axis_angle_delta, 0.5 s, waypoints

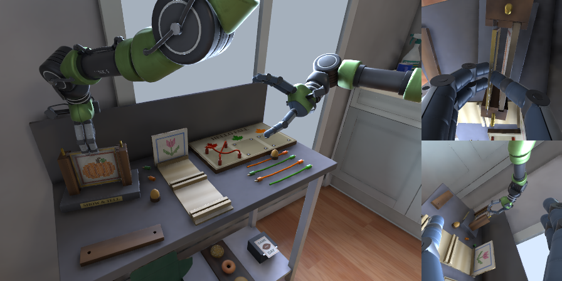R 381 200 297, -8 100 -1, 47 5 88, 126, tips 0 -75 146, 12 74 147, -12 74 147. L 511 659 166, -12 0 -99, 99 1 -12, 0, tips 0 5 144, 12 -9 146, -12 -9 146. Base. Camera -149 507 518, 84 -26 -48, -29 -96 1

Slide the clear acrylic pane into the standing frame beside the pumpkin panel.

right position: 0.0 0.0 0.0; index: 0.0 0.0 0.0; middle: 0.0 0.0 0.0
left position: -0.1 0.0 -0.7; rotation: 0.70 -0.72 0.03 0.1; gripper: 0.4; thumb: 0.0 0.4 0.0; index: 0.0 -0.3 0.0; middle: 0.0 -0.4 0.0
base: 0.0 0.0 0.0
